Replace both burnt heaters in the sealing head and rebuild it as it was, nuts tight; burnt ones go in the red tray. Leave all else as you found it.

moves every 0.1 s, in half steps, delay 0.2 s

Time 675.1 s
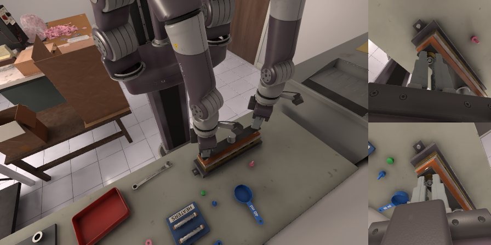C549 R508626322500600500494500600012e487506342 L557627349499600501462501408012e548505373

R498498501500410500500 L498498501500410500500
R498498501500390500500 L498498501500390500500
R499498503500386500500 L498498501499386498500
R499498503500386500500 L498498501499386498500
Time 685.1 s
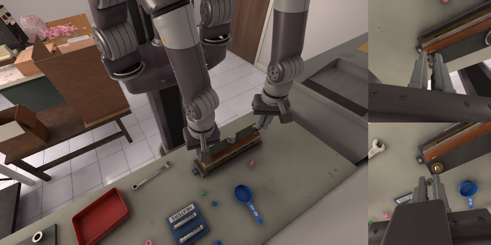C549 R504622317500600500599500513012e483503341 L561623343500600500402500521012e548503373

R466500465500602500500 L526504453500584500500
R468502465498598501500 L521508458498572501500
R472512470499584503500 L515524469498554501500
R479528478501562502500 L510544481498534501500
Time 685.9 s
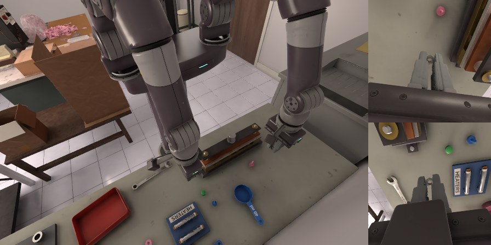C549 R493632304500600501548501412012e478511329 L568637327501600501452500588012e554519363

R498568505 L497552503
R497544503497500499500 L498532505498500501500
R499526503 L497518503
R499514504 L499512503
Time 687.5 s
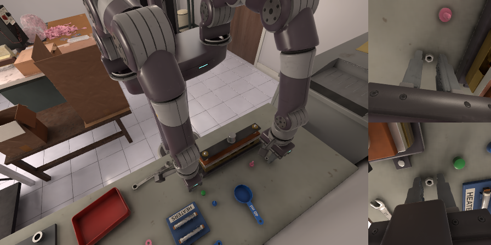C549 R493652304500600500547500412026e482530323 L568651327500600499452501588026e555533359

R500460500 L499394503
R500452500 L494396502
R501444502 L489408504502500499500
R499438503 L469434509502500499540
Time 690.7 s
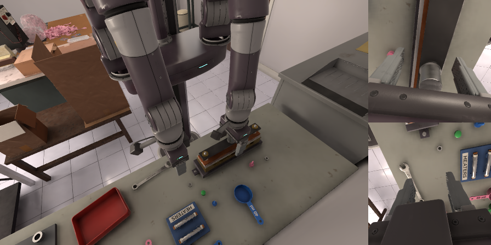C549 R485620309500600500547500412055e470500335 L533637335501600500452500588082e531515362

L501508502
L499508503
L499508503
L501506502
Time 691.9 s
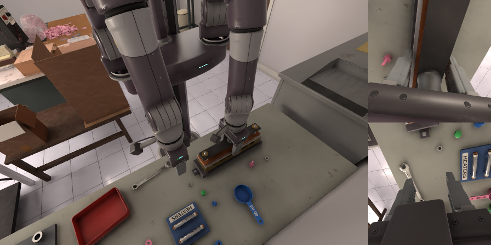C549 R485620309500600500547500412055e470500335 L532641335501600500452500588055e531519360

L501500502500500500490
hold
hold
hold
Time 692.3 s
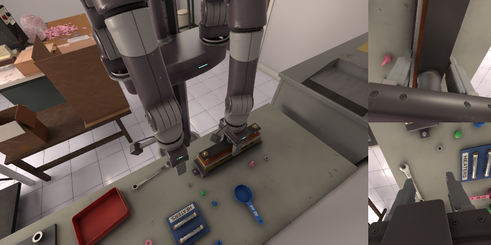C549 R485620310500600500547500412055e470500335 L532641335501600500452501588055e531519360

hold
L501492502
L501484502
L500470500
L500454500
L499446503
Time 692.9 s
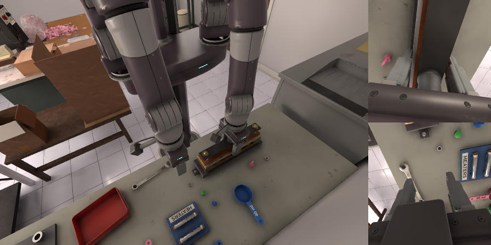C549 R485620309500600500547500412055e470500336 L532641335501600500452500588055e531518361

L499438503
L500438500
L500444500
L503452501
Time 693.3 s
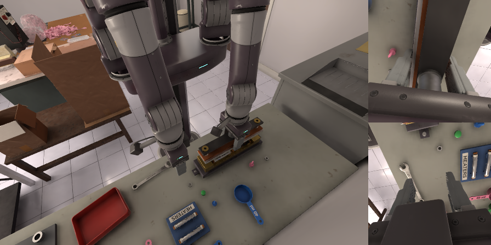C549 R485620309500600500547500412055e470500336 L532631336501600500452501588055e531510365

L507460502500498500500
L518472504500494500500
L532484506500490500500
L545490507500484500500
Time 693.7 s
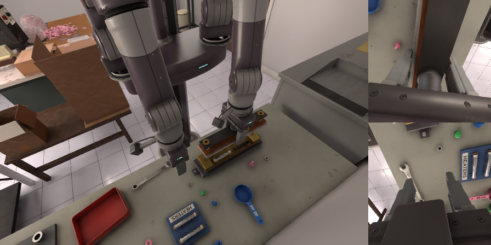C549 R485620309500600500547500412055e470500336 L533622335500600500451500587055e531503369

L556490510499482498500
L565492515499480498500
L571492520499476498500
L572490523499476498500
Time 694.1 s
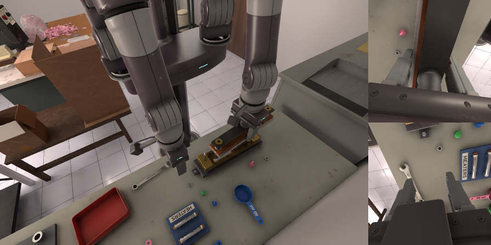C549 R485620309500600500547500412055e470500336 L543621337500600500442500582055e537503371

R499498504 L571490526500476500500
R510502509 L570492530500476500500
R522508515 L569492533499476498500
R545516526 L568490535499476498500
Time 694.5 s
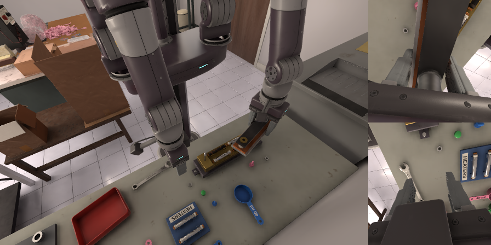C549 R485620310500600500547500412055e470500336 L559621341500600500428500569055e547502373

R567524538 L565490539499478498500
R582530547 L561490540499478498500
R591534553 L554492538502480499500
R596536555 L544490533502484499500
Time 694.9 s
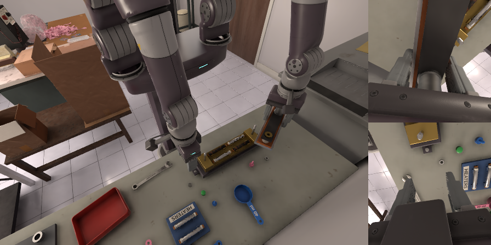C549 R495623315500600500547500412055e478503338 L574621349500600500417501555055e557502378

R593536554 L531490527499486498500
R586532550 L519490519499490498500
R575526543 L510490511
R551518531 L504490505500498500500
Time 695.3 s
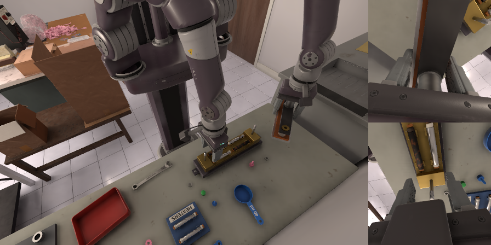C549 R516631326499600500547500412055e493512344 L585621356500600500410500543055e563502383

R529512517
R512504509
hold
hold
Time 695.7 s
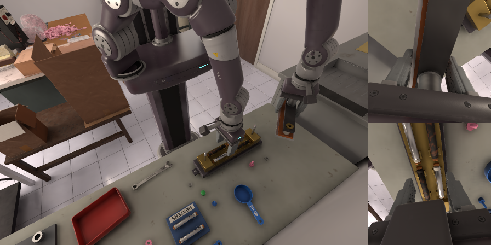C549 R528636333499600500547500412055e501518349 L587621357500600500409500541055e564503384

R498498501 L496490501
hold
hold
R494498502 L494490500
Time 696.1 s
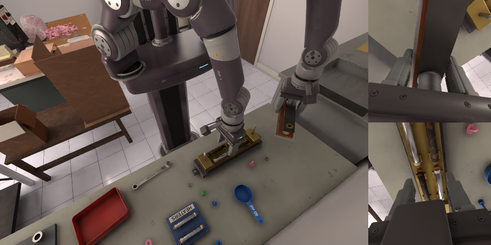C549 R529636333500600500547500412055e502518349 L587621357500600500409500541055e564503384

R494498500
hold
hold
hold
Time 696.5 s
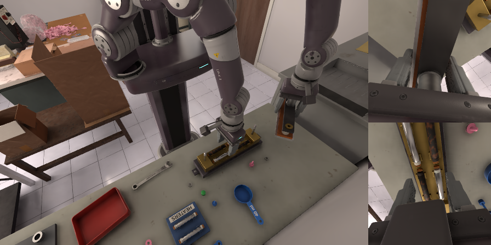C549 R529636333500600500547500412055e501518349 L586621357500600500409500541055e564503384

R484502503500500500467
R470504504
R463508503
R459514504500498500500e497502486 Le496496501
R473520503 Le504498492
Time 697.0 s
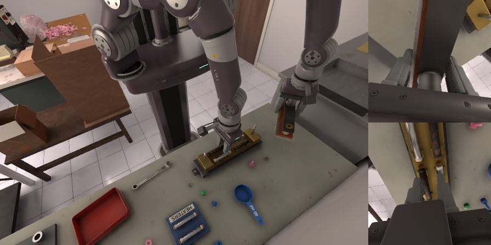C549 R526637333500600500547500412022e501517349 L586621357500600500409500541055e564503384

R490522501
R496518501
R496510501 L496490501
R496504501
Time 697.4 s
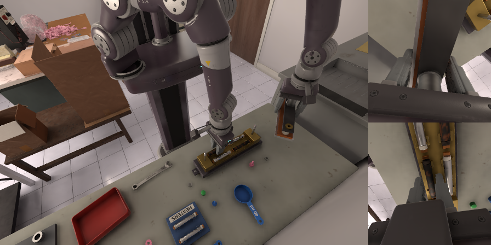C549 R521642334500600500548500412022e501520347 L586621357500600500409500541055e564502383

hold
hold
R498498501500500500478
hold
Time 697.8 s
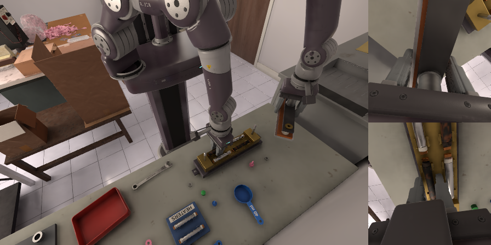C549 R521643334500600500548500412022e501521346 L586621357500600500409500541055e564502383

hold
hold
hold
hold
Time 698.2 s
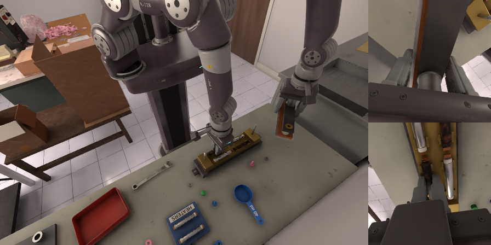C549 R521643334500600500548500412011e501521346 L586621357500600500409500541055e564502383

R496482501
R496464501
R498438501
R496416499
R482420491
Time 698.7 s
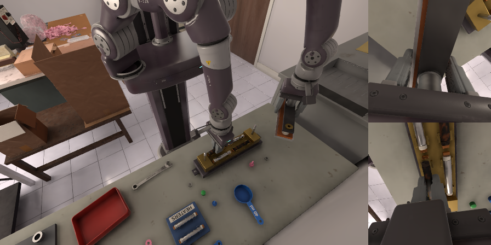C549 R521640334500600500548500412011e500518347 L586621357500600500409500541055e564502383

R466438482
R439464466
R414484450
R398496441
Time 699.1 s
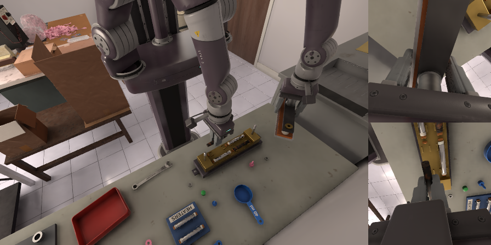C549 R517624332500600500548500412011e492504349 L586621357500600500409500541055e564502383

R393502438
R391510439498496501500
R389516439498494501500
R389520439499494503500
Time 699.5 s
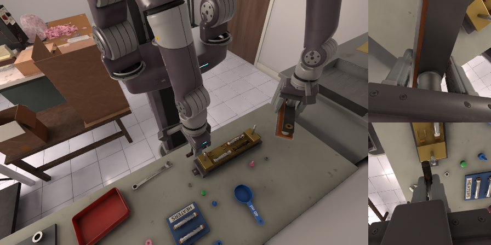C549 R500622321501600501548500412011e480501340 L586621357500600500409500541055e564502383

R393524438499492503500
R393526438498490501500
R392524441498492501500
R392524441499492503500
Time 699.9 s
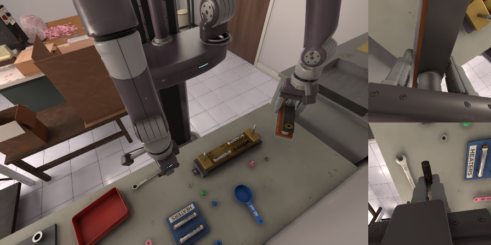C549 R474627306501600501552501415011e465505328 L586621357500600500409500541055e564502383

R391526439499492503500
R394526440496492501500
R396524439496492501500
R402522446499492503500
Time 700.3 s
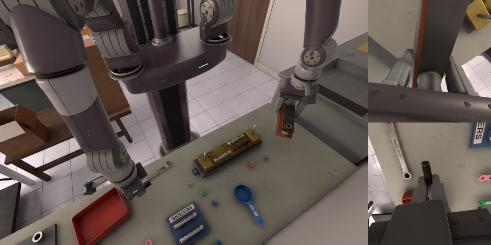C549 R451633292501600501558501418011e449512318 L586621357500600500409500541055e564502383

R413520452499492503500
R435514466
R458508479498496501500
R480502490
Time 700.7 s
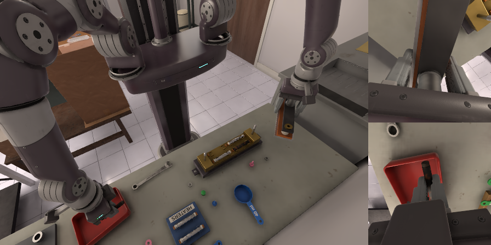C549 R430638280501600501563500422011e435521313 L586621357500600500409500541055e564502383

hold
hold
hold
hold
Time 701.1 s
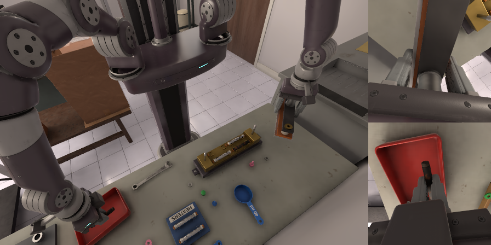C549 R425639276500600500564500423011e432523312 L586621357500600500409500541055e564502383

hold
R501498502
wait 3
R496508508500502500500
R496520512
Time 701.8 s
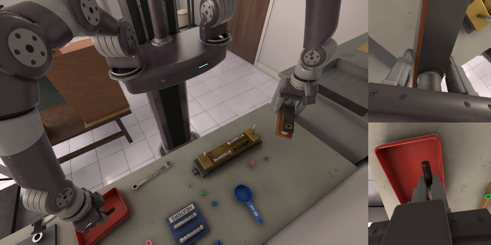C549 R425639276500600500564500423011e432523312 L586621357500600500409500541055e564502383

R496534512
R498544511
R498538507
R498526505
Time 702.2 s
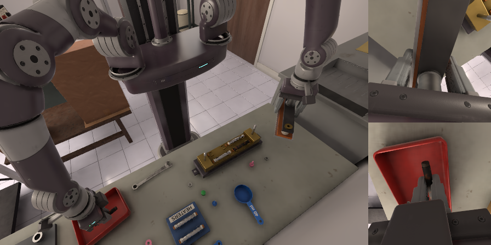C549 R425644278500600501563500423011e431527311 L586621357500600500409500541055e564502383

R499516503
R499510503
R499504503
hold
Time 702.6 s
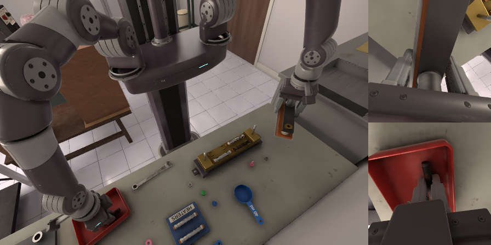C549 R425651278500600500563500423011e431533310 L586621357500600500409500541055e564502383

hold
R501498502500502500512
hold
R499498503
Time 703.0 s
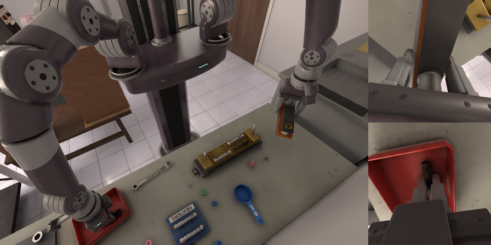C549 R425652278500600500563500422014e431533310 L586621357500600500409500541055e564502383

hold
R499496503
R499484503
R499468503
R501448502
R506434500
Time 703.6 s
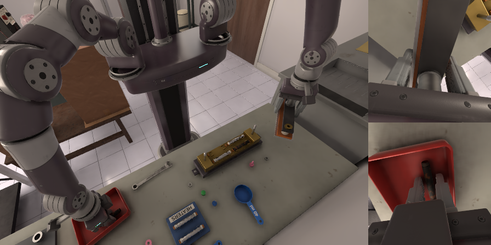C549 R425651278500600500563500422023e431532310 L586621357500600500409500541055e564502383

R523446500500502500500
R547468500500504500513
R576486499500506500500
R599496497500508500500
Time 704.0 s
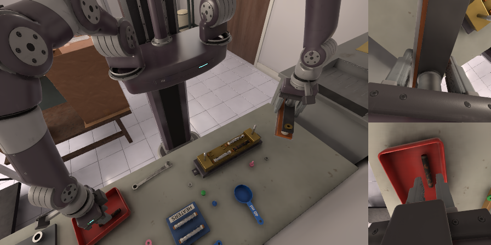C549 R427639278500600500562500422023e433522313 L586621357500600500409500541055e564502383

R612500499500510500500
R616500499499510498500
R618498497501510497500
R616498497501510497500
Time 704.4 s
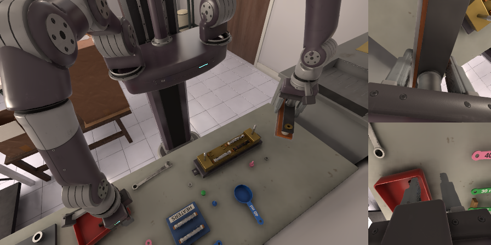C549 R447638278499600500557501418036e447521312 L586621357500600500409500541055e564502383

R616500497499510498500
R609502497499510498500
R589510498499508498500
R561520499499506498500
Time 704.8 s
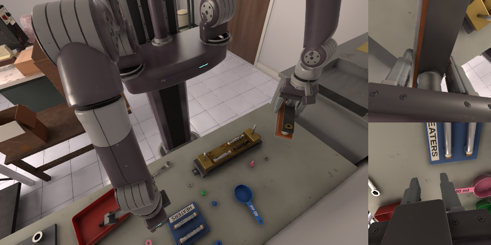C549 R473638277499600500551501414036e464523314 L586621357500600500409500541055e564502383

R532526499
R511526500
R501516502
hold
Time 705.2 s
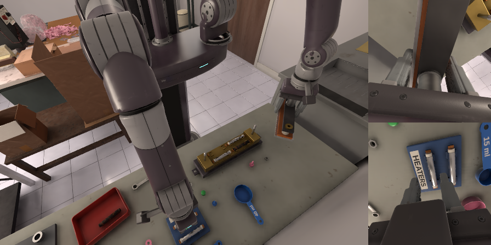C549 R488641276499600500547501412036e473529314 L586621357500600500409500541055e564502383

hold
hold
hold
hold
hold
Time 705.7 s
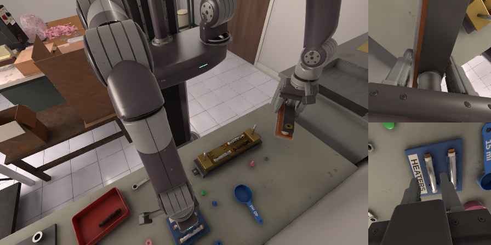C549 R489644276500600500547500412036e473531314 L586621357500600500409500541055e564502383

R496498501
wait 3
R499508498500500500487
R498518494
R497522497
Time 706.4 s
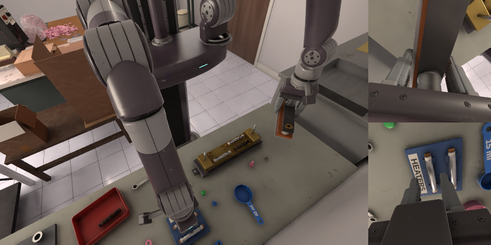C549 R488644276500600500547500412036e473531314 L586621357500600500409500541055e564502383

R498522501
R498516501
R499510503
hold
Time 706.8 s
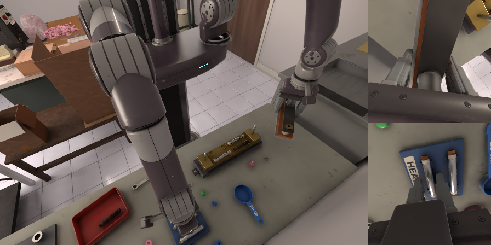C549 R488649275500600501547501412023e473536313 L586621357500600500409500541055e564502383

hold
R496498501500498500477
hold
hold
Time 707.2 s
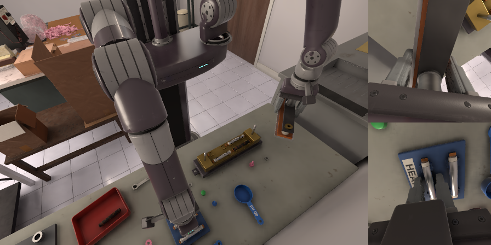C549 R489651275500600500547500412023e473537312 L586621357500600500409500541055e564502383

hold
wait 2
R499486503
R499468503
R501448508
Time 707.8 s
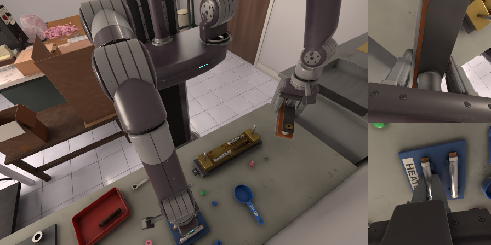C549 R488650275500600501547501412011e473537312 L586621357500600500409500541055e564502383

R506434517
R520434539
R533442565
R543446580
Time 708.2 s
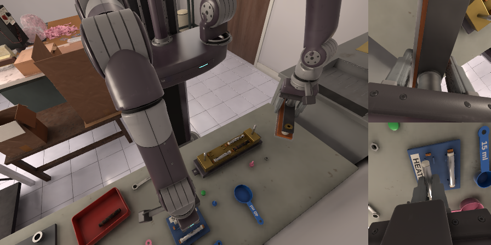C549 R490639278500600500547500412011e473528315 L586621357500600500409500541055e564502383

R548446589
R549448595
R551454596
R552470598
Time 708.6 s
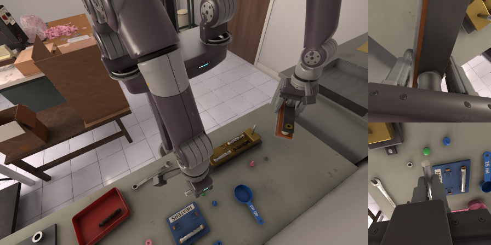C549 R500627296499600499547500412011e479514326 L586621357500600500409500541055e564502383

R553484602
R553494602
R552500598
R541514579501500497500
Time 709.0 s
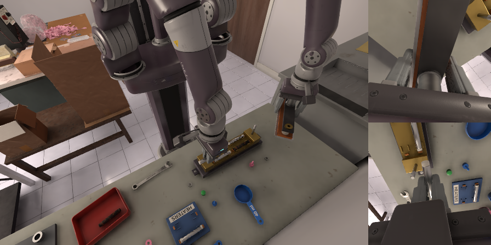C549 R512622317499600500547500412011e486505340 L586621357500600500409500541055e564502383

R530530560
R514552533
R503568514
R499558504
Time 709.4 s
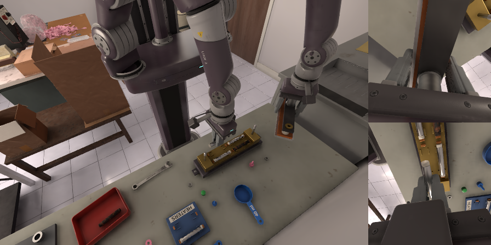C549 R521627333499600500548500412011e494507349 L586621357500600500409500541055e564502383

R496538501
R496518501
hold
hold
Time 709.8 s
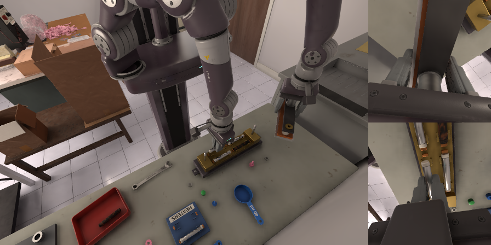C549 R521638333500600500547501412011e499516348 L586621357500600500409500541055e564502383

hold
hold
R498500501
R498504501500502500500
R496506501
